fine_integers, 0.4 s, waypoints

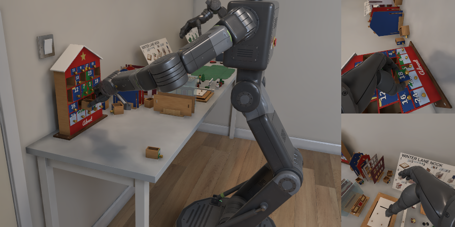R 382 -461 338, 0 50 -87, 100 0 0, 96, tips 15 -12 123, 21 106 124, 4 106 125, -13 107 122, -28 104 102. L 571 276 130, 79 10 -61, -12 99 0, 19, tips 15 -22 124, 15 -67 125, 7 -45 63, -10 -43 56, -22 -41 51. Base. Camera -179 1388 587, 32 -88 -35, -94 -35 3
38219,-46060,33758,-19230,-19272,-5163,9600,1494,-1204,12306,2111,10565,12424,395,10633,12532,-1254,10669,12162,-2815,10436,10223,57090,27608,13041,-1371,22179,644,1885,1515,-2226,12407,1470,-6747,12486,670,-4473,6256,-1010,-4304,5578,-2184,-4138,5122,0,0,0

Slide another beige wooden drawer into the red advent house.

38226,-46025,33764,-19226,-19275,-5168,9600,1492,-1200,12307,2113,10562,12425,393,10631,12533,-1256,10666,12164,-2816,10434,10224,57954,27374,12945,-1357,22224,644,368,1687,-4223,11911,1811,-4935,11923,672,-4476,6248,-1023,-4334,5552,-2111,-4047,5196,23,-21,-1
